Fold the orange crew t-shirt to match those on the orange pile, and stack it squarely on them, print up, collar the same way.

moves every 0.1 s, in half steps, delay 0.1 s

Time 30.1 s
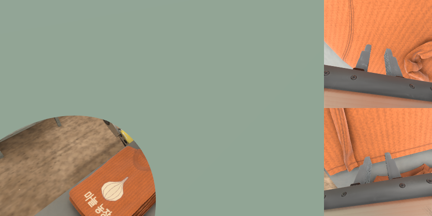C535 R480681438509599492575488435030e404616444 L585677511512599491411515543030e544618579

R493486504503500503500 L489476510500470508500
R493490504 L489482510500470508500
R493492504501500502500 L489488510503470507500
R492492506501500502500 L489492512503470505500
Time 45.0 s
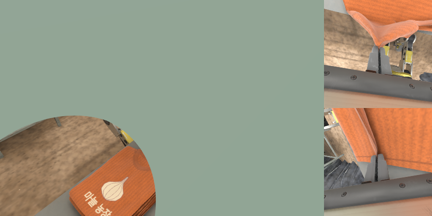C535 R471687444459584535563554445002e427624445 L534645555491599507434500425002e537605622

L542514463506500508500
L541518465506500508500
L539522466506500508500
L538528468506500508500
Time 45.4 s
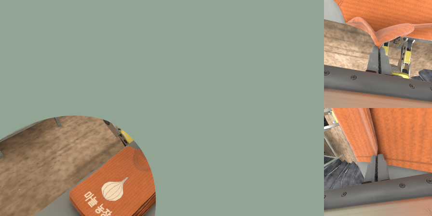C535 R471687444459584535563554445002e427624445 L543649547484598513434499425002e540605611

L538532468507500506500
L536536468507500506500
L534538469504500507500
L534538471504500507500e508512450
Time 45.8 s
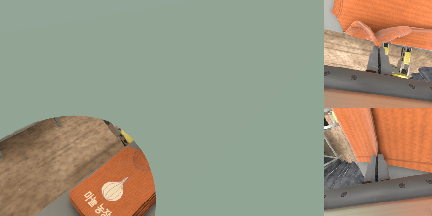C535 R471688444459584535563554445002e427624445 L551656540479596518434500425002e543608600

L534538471506500508500
L531540472506500508500
L531544474506500508500
L530544476507500506500
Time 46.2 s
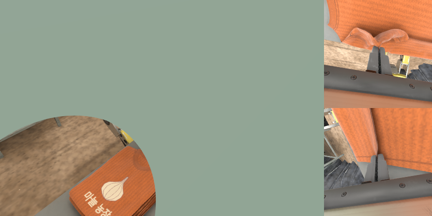C535 R471687444459584535563554445002e427624445 L558665534473593523434499424002e544613588

L528546476507500506500
L526548475506500508500
L526548477506500508500
L526548477505500505500
